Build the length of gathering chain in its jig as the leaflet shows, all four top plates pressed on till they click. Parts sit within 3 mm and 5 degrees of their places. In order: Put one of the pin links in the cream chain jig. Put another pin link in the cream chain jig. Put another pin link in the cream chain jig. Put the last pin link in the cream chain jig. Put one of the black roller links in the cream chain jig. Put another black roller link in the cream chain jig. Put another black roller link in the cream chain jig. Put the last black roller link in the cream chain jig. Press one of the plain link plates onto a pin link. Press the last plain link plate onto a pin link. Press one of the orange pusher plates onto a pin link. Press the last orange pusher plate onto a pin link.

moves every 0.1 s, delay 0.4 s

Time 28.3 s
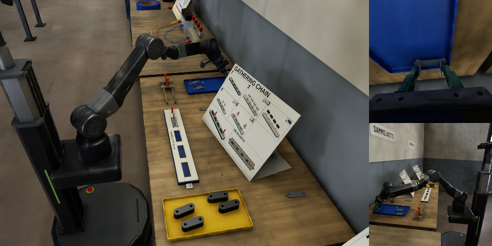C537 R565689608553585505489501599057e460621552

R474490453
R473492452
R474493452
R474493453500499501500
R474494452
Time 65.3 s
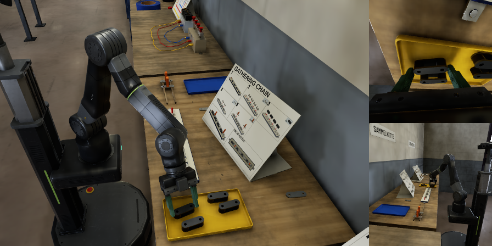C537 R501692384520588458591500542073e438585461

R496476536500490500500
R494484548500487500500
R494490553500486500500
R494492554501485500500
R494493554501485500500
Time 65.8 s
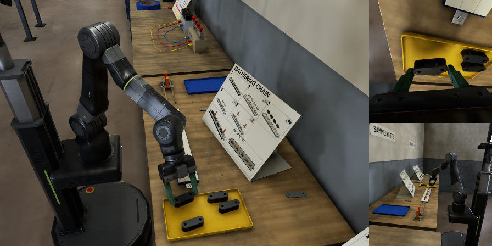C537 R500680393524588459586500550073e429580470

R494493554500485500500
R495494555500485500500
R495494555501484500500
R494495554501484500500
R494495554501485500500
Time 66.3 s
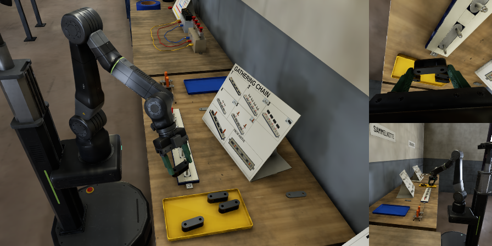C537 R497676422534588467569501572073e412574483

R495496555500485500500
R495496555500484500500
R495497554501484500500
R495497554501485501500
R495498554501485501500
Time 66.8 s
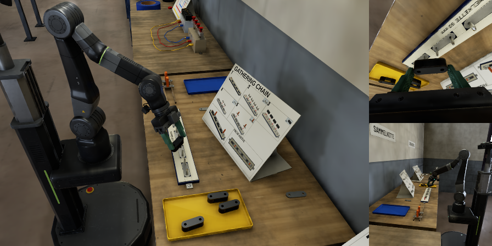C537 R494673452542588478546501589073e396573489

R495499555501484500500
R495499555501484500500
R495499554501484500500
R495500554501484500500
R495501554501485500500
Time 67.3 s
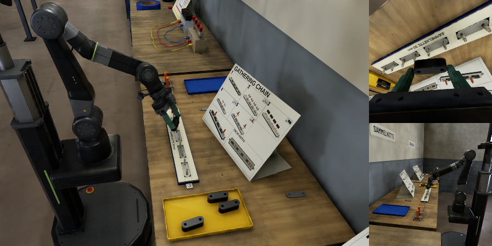C537 R492672482546588491518501598073e385573487

R495504548500487501500
R496507540500489501500
R498511526501492500500
R500512513501496500500
R500508505
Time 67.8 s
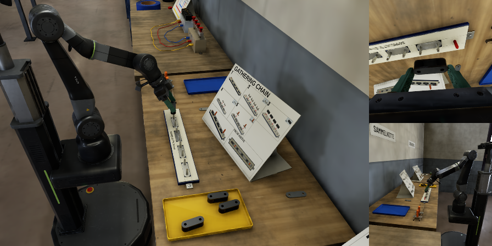C537 R488672510547588504490501600073e386573483

hold
hold
hold
hold
hold
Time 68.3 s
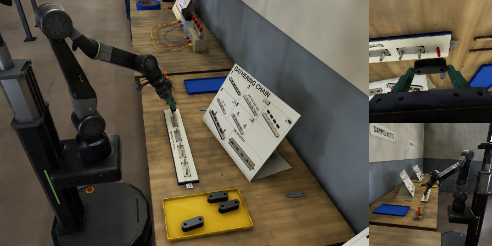C537 R488677518546588508483500599073e391573485

R501500499
R501500498
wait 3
R499505501
R499510501
R500509500
R500507500
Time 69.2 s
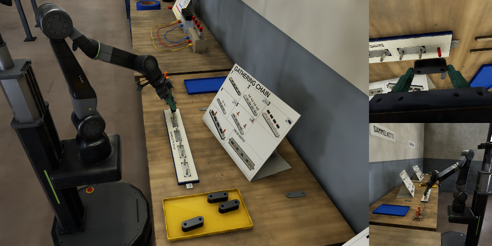C537 R488677518546588508483500599073e391573485

R500508500
R500510500
R499511500
R499512500
R499512500
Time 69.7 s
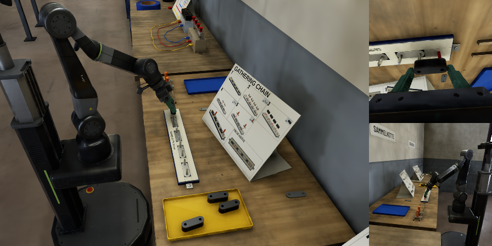C537 R488682518546588507483501599073e394573488

R499510500
R499505500
hold
hold
R499500500501500500514
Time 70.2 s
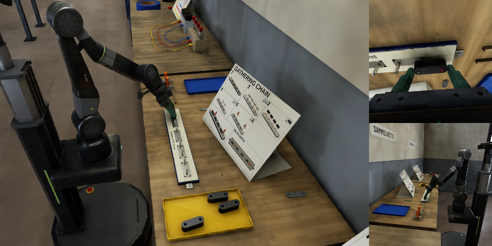C537 R488688518546588507483501599073e399573491

R499500500501500500512
hold
hold
hold
hold
hold
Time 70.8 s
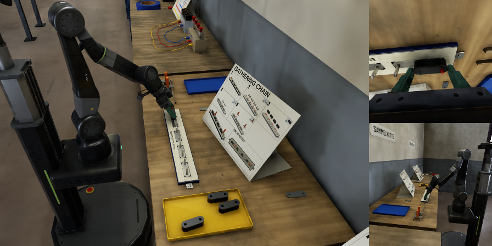C537 R488689518546588508483500599073e399573491

hold
R500492500
R500484498
R501478490499502500500
R503475479499505500503
R505481464500509500500
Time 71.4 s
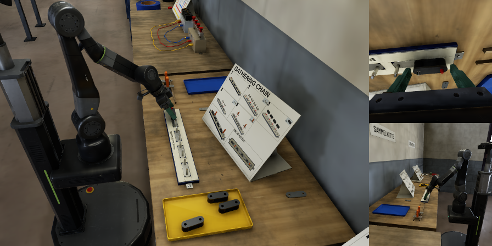C537 R488688518546588508483500599085e398573490

R507489452500513499500
R508494447500515499500
R507497446499515500500
R507498445499515500500
R508498445499515500500
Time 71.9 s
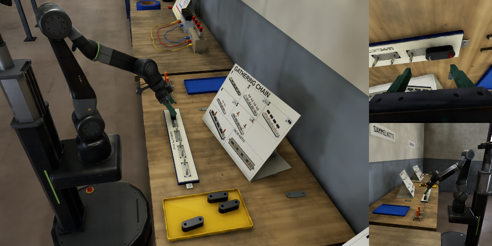C537 R490677506547588503493500600085e389573486

R508498446499515500500
R508498446499516500500
R507499445499516499500
R508499445499515499500
R508499446499515500500
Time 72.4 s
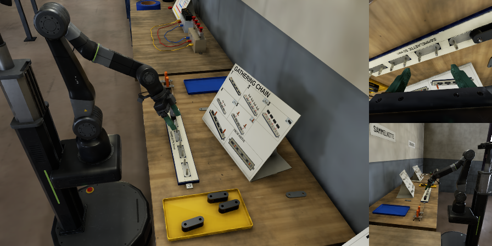C537 R494676476546588491521500598088e391573489

R508500446499515500500
R507501446499515500500
R507501445499516500500
R507501445499516500500
R507501446499515500500
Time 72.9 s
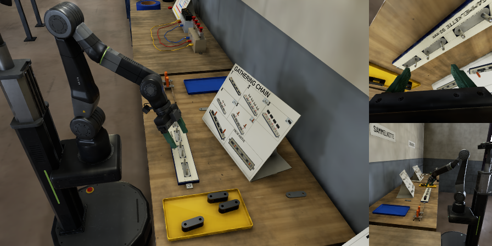C537 R498675446542588478547500588088e403573488

R507501446499515500500
R508502446499515499500
R508502446499515499500
R507502446499515500500
R507502447499515500500
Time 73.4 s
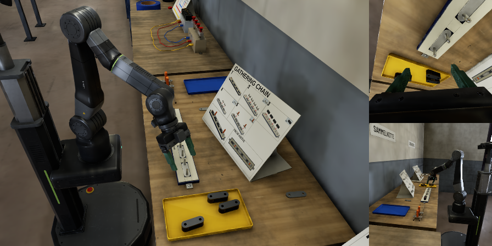C537 R502675417534588467570500571088e419576479

R507504448499515500500
R506507453499513500500
R505510462499511500500
R503511477499507500500
R501511489499503499500
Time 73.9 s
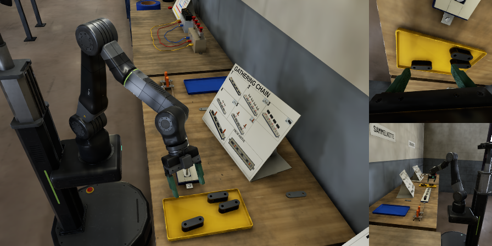C537 R506676387524588458587500549088e434582465

R500507496
hold
hold
hold
hold
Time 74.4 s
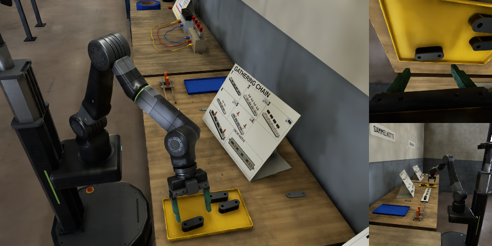C537 R508682372518587455593499536088e441588457

hold
R499498502
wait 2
R499499501
hold
R499500501
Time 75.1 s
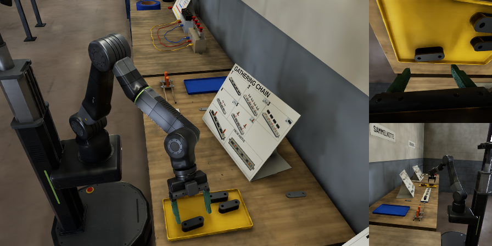C537 R508682372518587454593499536088e441588457

R499505501500501501500
R498510501
R499514502
R499515501500500500500
R499514501
R499511501
R499505501
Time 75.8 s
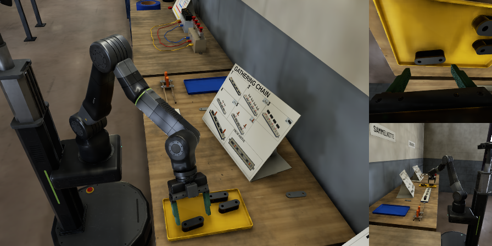C537 R508687372517587454594500535088e443589456

hold
hold
R499499501500500500460
R499499501500500500460
R499499501500500500460
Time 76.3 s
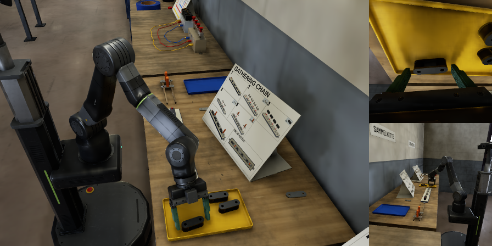C537 R508692373517588455594500535088e445590455

R499499500500500500460
R499499500500500500490
R499499501500500500490
R500499501500500500490
hold
R499499501
hold
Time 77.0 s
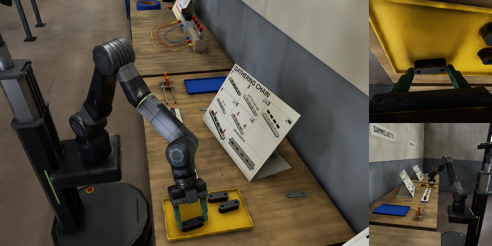C537 R508692373516588455594501535073e445590455

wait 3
R499492501
R499483502
R498475510500497500500
R497472521500493500500
R495476536500489500500
R493484547500485499500
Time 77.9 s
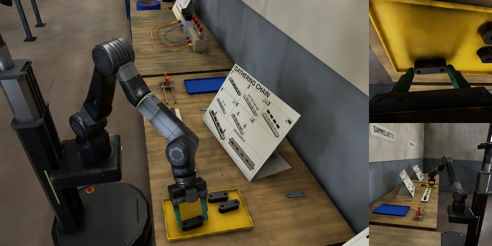C537 R508688373516588455594501535073e443589456

R492489552500483500500
R492491553500483500500
R493492554500483500500
R493493554501482500500
R493493554501482500500
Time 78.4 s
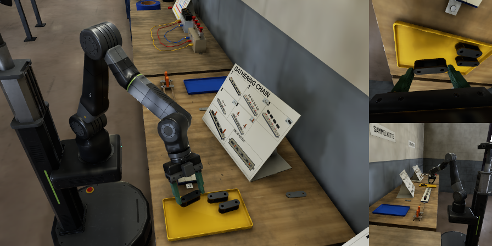C537 R505678393526587459583501555073e430580469

R492494554501482500500
R492495554501482500500
R493495554500482500500
R493495554500482500500
R493496554501482500500
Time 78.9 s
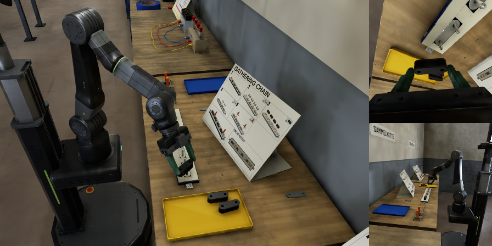C537 R501674422538588471560500580073e413574482

R493497554501483500500
R493498554501483501500
R493499555501482501500
R494499555501482500500
R494499554501482500500
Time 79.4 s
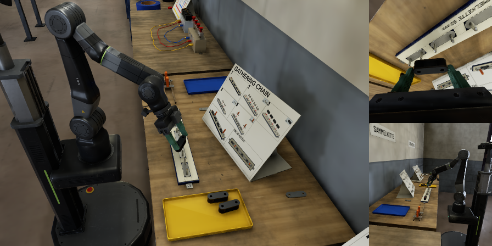C537 R497672452546587485531501595073e397573489

R494500553501482500500
R494504548501484500500
R495507539501487500500
R497511525500491500500
R499512513500495500500
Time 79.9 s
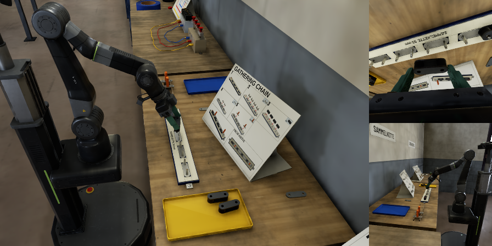C537 R494672481548588501498500600073e387573488

R501507505
R500502501
hold
R500500500
hold
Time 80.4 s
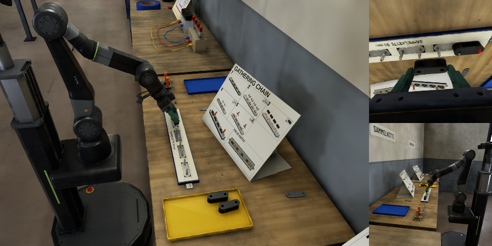C537 R492677493547588508483500599073e388573487

hold
hold
R501500499
hold
R500500500
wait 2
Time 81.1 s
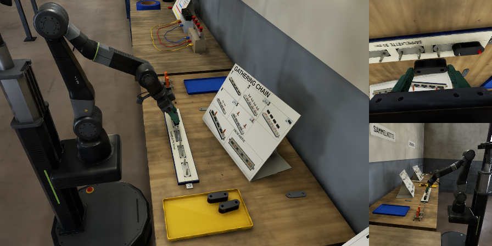C537 R492677493547588508483500599073e389573487

R500505500
R499509499
R499509499
R500507500
R500508500
R500509500
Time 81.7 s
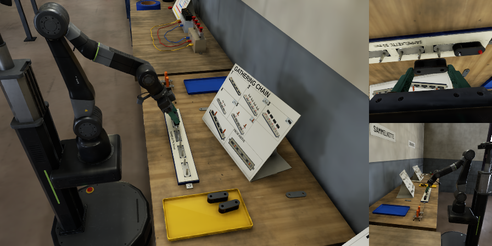C537 R492679493547588508483500599073e390573488

R500511500
R500512500500499500500
R500511500
R499510500
hold
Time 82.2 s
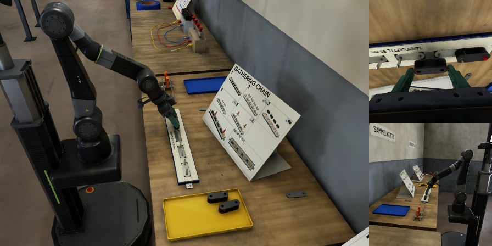C537 R492684493547588508483500599073e395573489

R500501500
hold
hold
R500500500500500500514
R500500500500500500512
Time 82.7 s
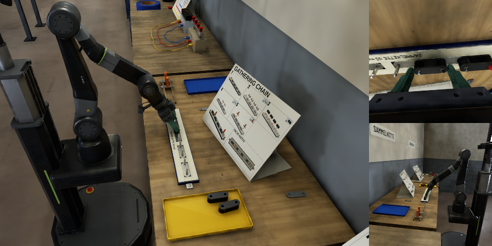C537 R492689493547588508482500598073e398573490

hold
hold
hold
hold
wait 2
R500493500
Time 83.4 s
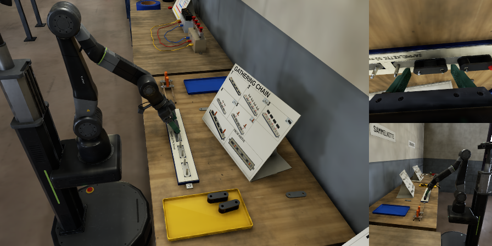C537 R492689493547588508482500598085e399573490

R500485499500501500500
R503477492500504500500
R508475482500507500503
R514480469500512500500
R518488459500516500500
R521494455500518500500
R521496454499518499500
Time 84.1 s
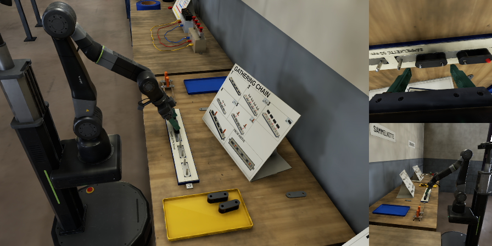C537 R493681491548588506486500599085e392573488

R521498453499518499500
R520498453500519500500
R520498454499519500500
R520498454499519499500
R521499453499518499500
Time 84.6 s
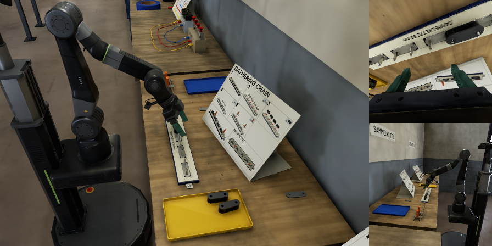C537 R504676468548587492517500599088e403573489

R521499453499518500500
R520500454499519500500
R520500454499519499500
R521501454499518499500
R521501454499518500500
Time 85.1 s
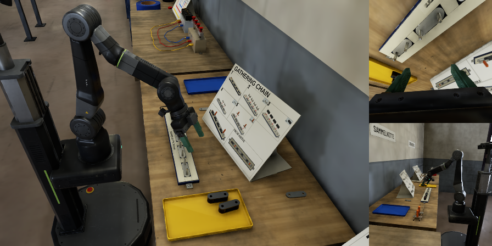C537 R515675442542587476550500587088e420575484

R520502454499518500500
R520502455499518499500
R520502455499518499500
R519503456499518500500
R516507461499516500500
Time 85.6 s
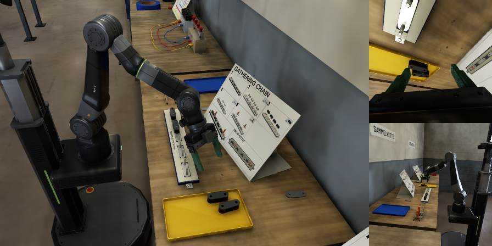C537 R526676416531587462577500564088e438582475

R513509468499513499500
R508511480499508499500
R504511491500504500500
R500506498
hold
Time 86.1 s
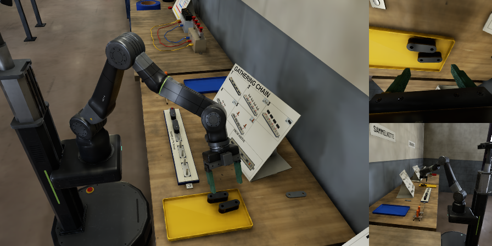C537 R537679393517587454593501536088e456594464

hold
hold
hold
hold
hold
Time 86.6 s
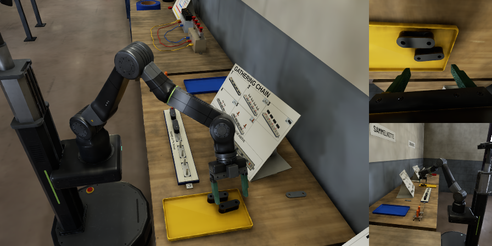C537 R539683389515587453595500531088e459597462

R498498501
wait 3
R499504501499500499500
R498510502
R498514502
R499516501
R499514501
R499511501
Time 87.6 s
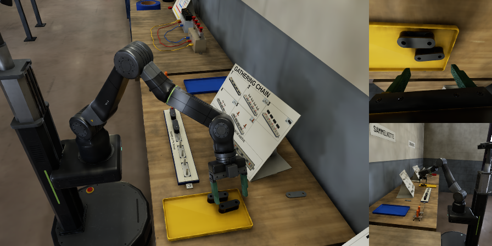C537 R538684389516586452595500531088e459597462

R499505501
hold
hold
R499498500500500500460
R499498500500500500460
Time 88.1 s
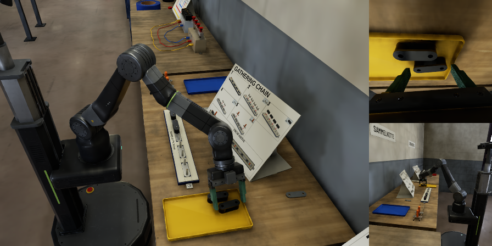C537 R538692389516586452595500531088e461599461

R499499501500500500460
R499499501500500500460
R499499501500500500490
R499499501500500500490
R499499501500500500490
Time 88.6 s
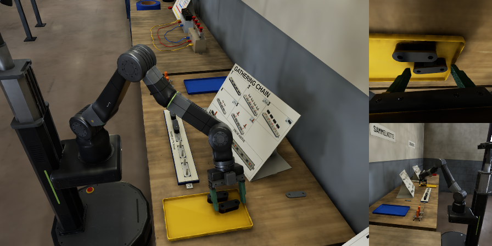C537 R538692389515587452595500531073e461599461

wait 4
R499492501
R498484502500499500500
R495476507500496499500
R491472514500493500500
R487475525499488500500
R483483533499484500500
R481488535500482500500
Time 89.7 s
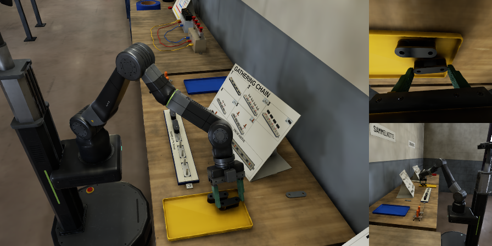C537 R538686390517587453594500533073e458596463

R481490535501482500500
R481492535500482500500
R481492535500482500500
R481493535500482501500
R481494536500482501500
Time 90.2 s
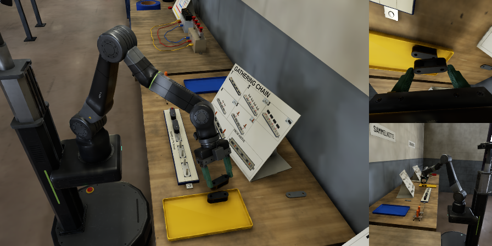C537 R529677407530586459580500559073e441584472

R481494536501483500500
R480494535501483500500
R481495535500482500500
R481497535500482500500
R482497535500482501500
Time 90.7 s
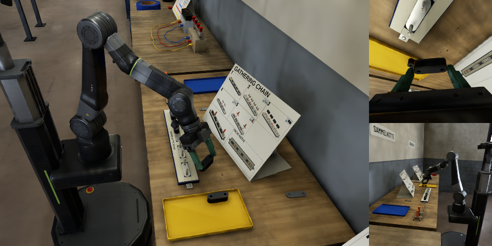C537 R519674426542586472556500583073e424577480

R482497535500482501500
R481498536501482500500
R481498536501482500500
R482499535500482500500
R483501534500482501500
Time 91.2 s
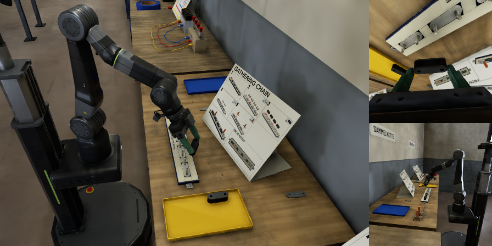C537 R509672445549586487524501597073e409573486

R484504530500484501500
R487507526501487500500
R491510517501492500500
R496511508500496500500
R498507503500498501500
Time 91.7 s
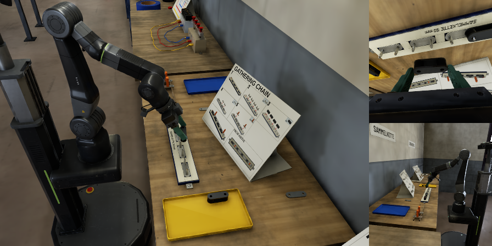C537 R499673464550587503491501600073e396573489

R499502501
R500500500500500500500
hold
hold
R500504500
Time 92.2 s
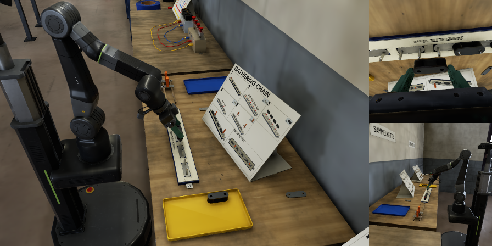C537 R497677469549587508483501598073e396573489

R500508499
R500508499
R500507500
R500508500
R500510500
R500511500
R499512500
